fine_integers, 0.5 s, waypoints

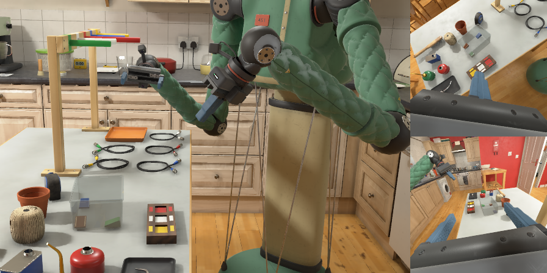R 578 -242 293, 77 62 -15, 63 -77 11, 110. L 841 224 293, 21 -58 -79, -95 6 -30, 0. Camera 1693 887 529, -77 -59 -26, -61 79 2
57813,-24170,29267,-19811,-8185,-17686,11000,84087,22398,29350,17938,-21078,8957,0

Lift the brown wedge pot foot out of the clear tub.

57787,-24296,29255,-19790,-8183,-17698,11000,91609,7939,20881,16656,-27446,3430,0
